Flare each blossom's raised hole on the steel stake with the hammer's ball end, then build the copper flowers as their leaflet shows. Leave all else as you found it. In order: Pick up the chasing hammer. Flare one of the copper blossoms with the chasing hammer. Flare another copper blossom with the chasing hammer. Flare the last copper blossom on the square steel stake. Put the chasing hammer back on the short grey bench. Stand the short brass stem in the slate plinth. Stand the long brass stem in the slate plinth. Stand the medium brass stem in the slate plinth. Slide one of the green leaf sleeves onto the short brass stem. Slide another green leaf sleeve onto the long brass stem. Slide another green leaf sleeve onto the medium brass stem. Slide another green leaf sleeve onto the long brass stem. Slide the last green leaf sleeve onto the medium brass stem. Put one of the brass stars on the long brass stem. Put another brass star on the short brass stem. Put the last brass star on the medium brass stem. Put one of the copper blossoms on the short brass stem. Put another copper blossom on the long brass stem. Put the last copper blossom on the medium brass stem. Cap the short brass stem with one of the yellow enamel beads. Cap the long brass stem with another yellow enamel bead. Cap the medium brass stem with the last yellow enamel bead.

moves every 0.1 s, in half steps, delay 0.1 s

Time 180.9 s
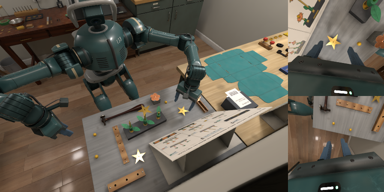C553 R423628307512598513574500433031e351595332 L551662356490599489428500569080e561616437

hold
L500500500
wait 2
L498508500500498500494
L498520498
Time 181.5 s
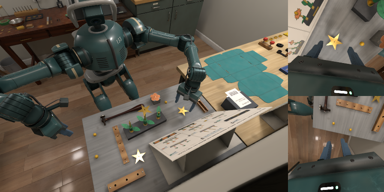C553 R423628307512598513574500433031e351595332 L552663356490599489427500569079e561617437

L498534498
L498542498502500498500
L498534498
L498520498500500500500
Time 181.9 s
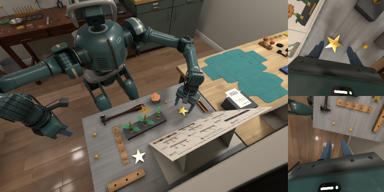C553 R423628307512598513574500433031e351595332 L551670356491599490427500568074e561619436

L500512500
L500508500500500500472
hold
L500500500
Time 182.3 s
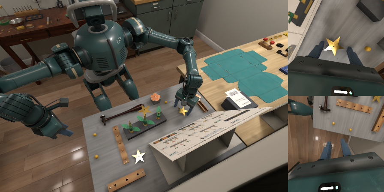C553 R423628307512598513574500433031e351595332 L551673356491599490427500568073e561621436

hold
hold
hold
hold
L500494500
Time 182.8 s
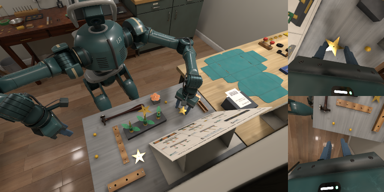C553 R423628307512598513574500433031e351595332 L551673356491599490427500568054e561621436

L500486500
L496470498
L486452495500504500500
L463434488500512500500
